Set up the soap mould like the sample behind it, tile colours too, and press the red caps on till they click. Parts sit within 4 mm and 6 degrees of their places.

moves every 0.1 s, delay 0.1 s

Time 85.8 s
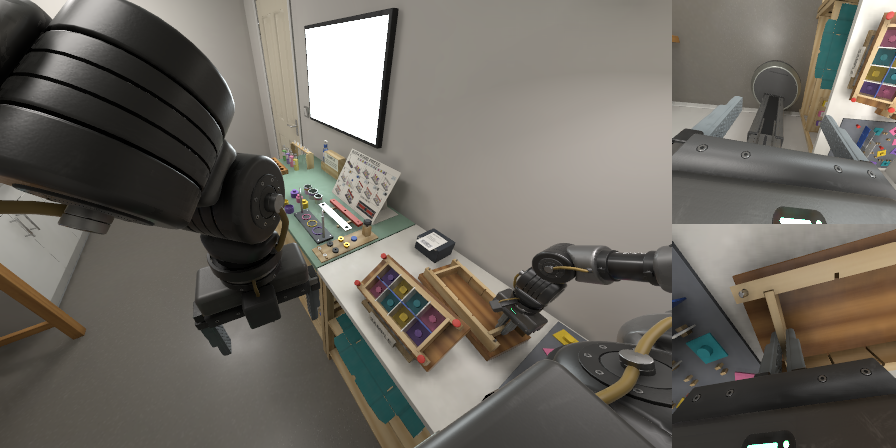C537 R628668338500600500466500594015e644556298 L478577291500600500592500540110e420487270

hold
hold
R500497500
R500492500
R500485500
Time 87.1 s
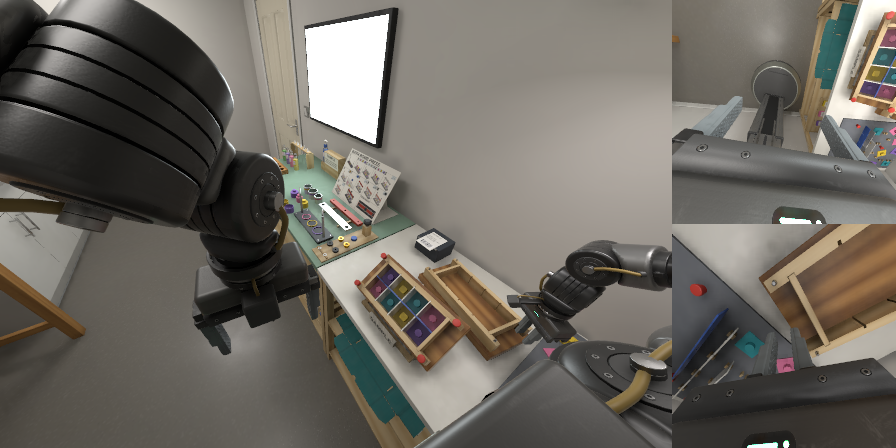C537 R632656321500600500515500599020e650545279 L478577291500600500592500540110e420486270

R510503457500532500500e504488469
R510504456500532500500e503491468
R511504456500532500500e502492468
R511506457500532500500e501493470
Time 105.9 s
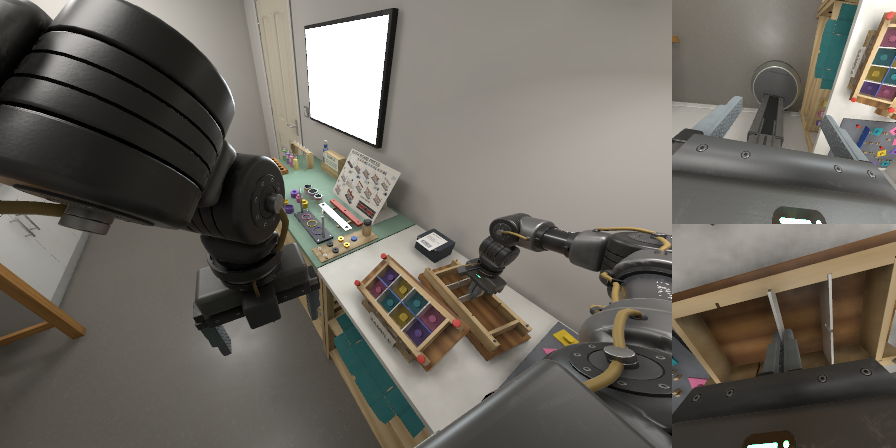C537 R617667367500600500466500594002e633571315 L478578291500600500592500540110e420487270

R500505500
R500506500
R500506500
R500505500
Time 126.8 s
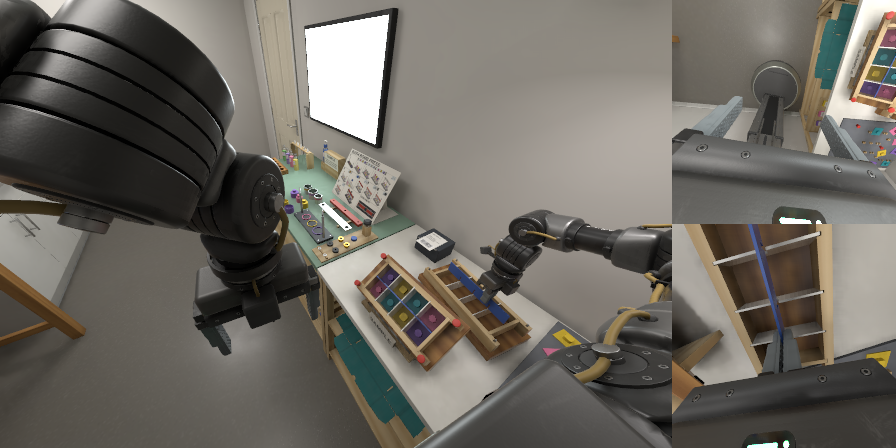C537 R621658357500600500594500534002e640561307 L478577291500600500592500540110e420487270

R500505500
R500506500
R500506500
R500506500
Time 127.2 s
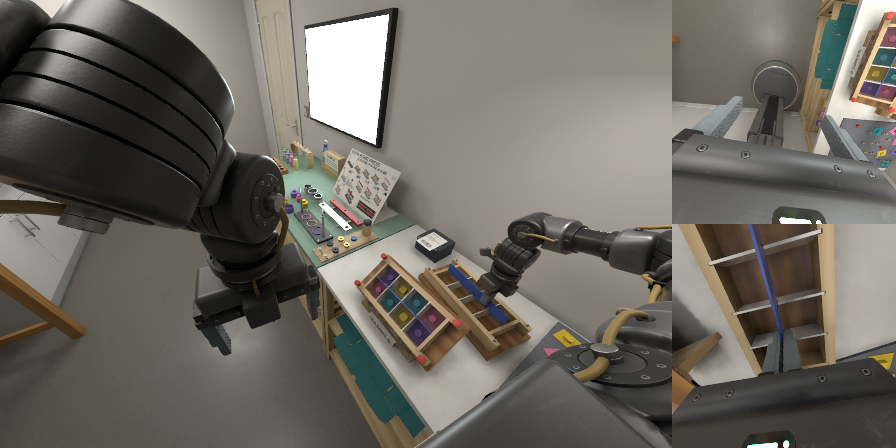C537 R621660357500600500594500534002e639562307 L478577291500600500592500540110e420487270

R499505500
R499506499
R499506499
R500506500
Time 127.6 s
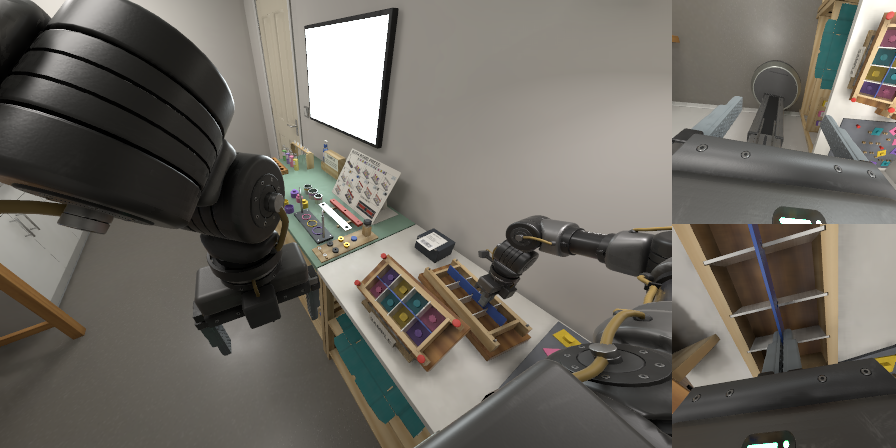C537 R621662357500600500594500534002e639563307 L478577291500600500592500540110e420487270

R500505500
R500505500
R500505500
R500506500
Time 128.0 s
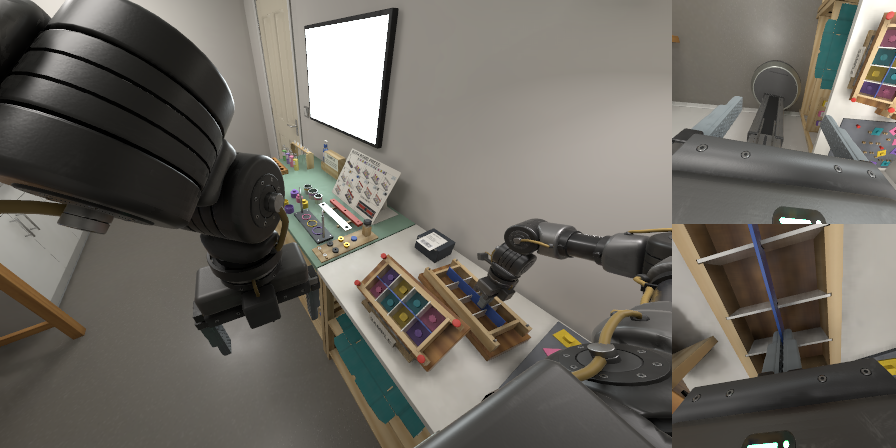C537 R621664357500600500594500534002e638565308 L478577291500600500592500540110e420487270

R500506500
R500506500
R500505500
R499506499
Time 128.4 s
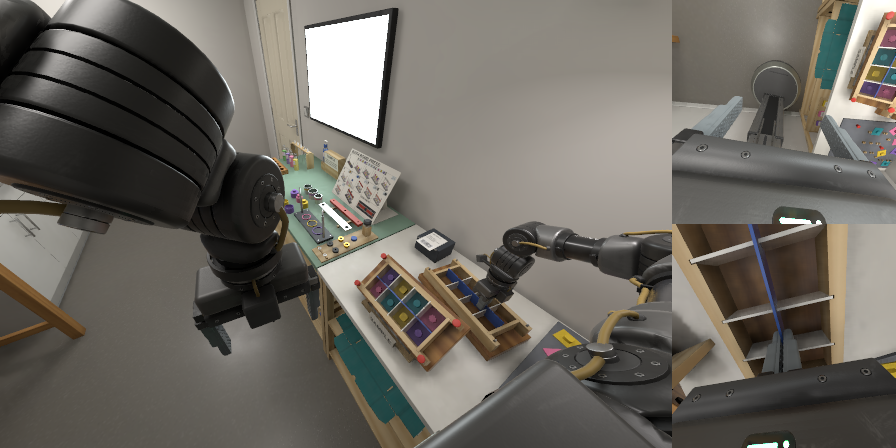C537 R621667357500600500594500534002e638566308 L478577291500600500592500540110e420487270

R499506499
R499506500
R500505500
R500504500
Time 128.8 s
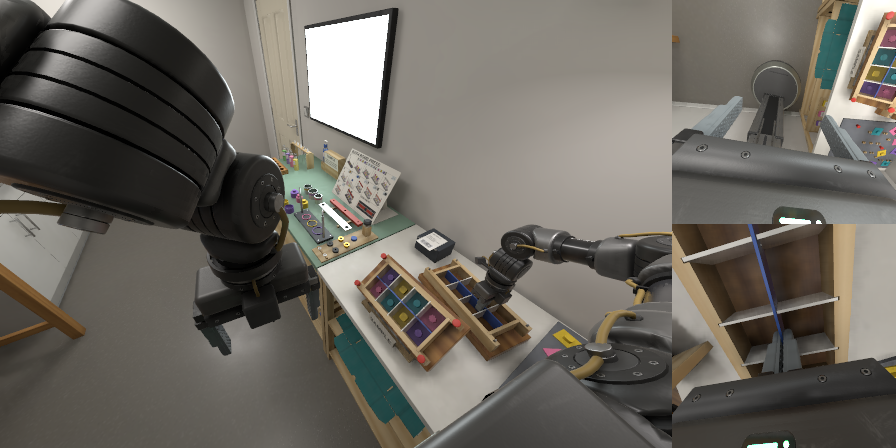C537 R621669357500600500594500534002e638567309 L478577291500600500592500540110e420487270

hold
R500500500
hold
hold
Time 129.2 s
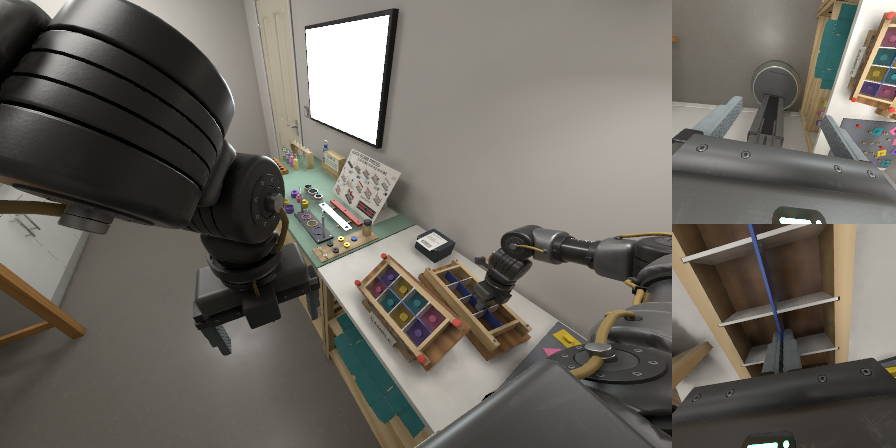C537 R621669357500600500594500534002e638567309 L478577291500600500592500540110e420487270

hold
hold
hold
R500500499500500500512
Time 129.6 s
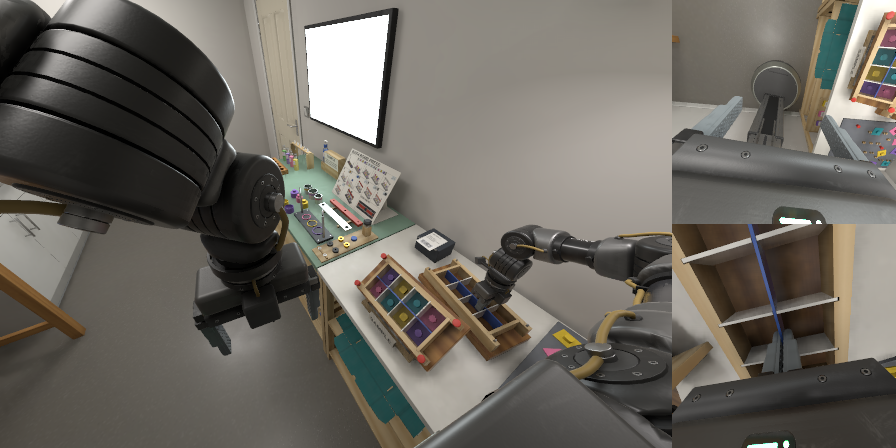C537 R621669357500600500594500534002e638567309 L478577291500600500592500540110e421487270

hold
hold
hold
R500496500
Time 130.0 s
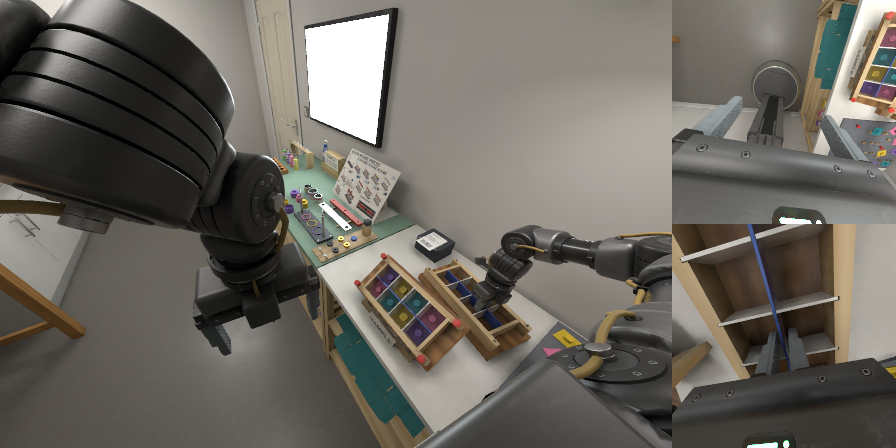C537 R621669357500600500594500534014e638567309 L478577291500600500592500540110e420487270

R500492500
R500485500
R500478500
R504472496500501500500
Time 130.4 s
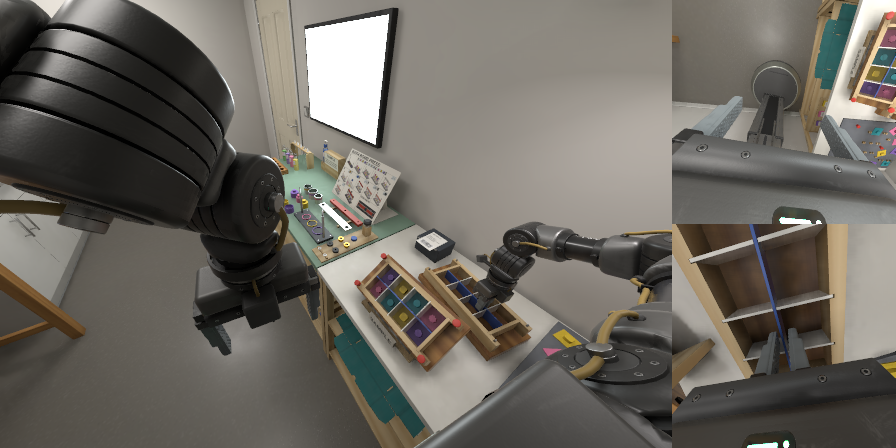C537 R621663357500600500594500534014e639564308 L478577291500600500592500540110e420487270

R513469489500504500500
R524474480500507500500
R534483473500509500500
R540493468500510500524
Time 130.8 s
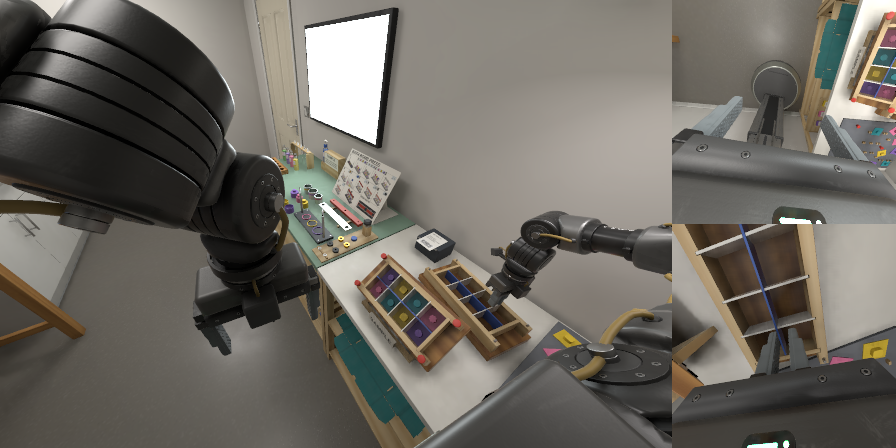C537 R631654349501600500597499525014e643554300 L478577291500600500592500540110e420487270

R542500467500509501500
R543503467500509501500
R542505467500509500500
R542507467500510500500
